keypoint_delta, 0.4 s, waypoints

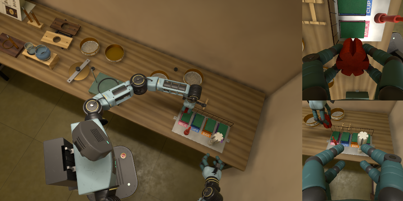R 349 1168 158, 23 58 78, 96 0 -28, 30, tips 18 -23 131, 19 23 131, -19 23 131, -19 -23 131. L 275 1318 496, 0 100 0, -41 0 -91, 32, tips 19 24 129, 19 -24 130, -19 -23 130, -19 24 130. Base. Camera 2283, 4 93 38, 100 -4 0

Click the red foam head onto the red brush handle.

R500500499496500501505500499t500500500i500501500m500500500r500499500 L518458382504501516492500489t499474490i501542476m501541476r502459477 B500500500
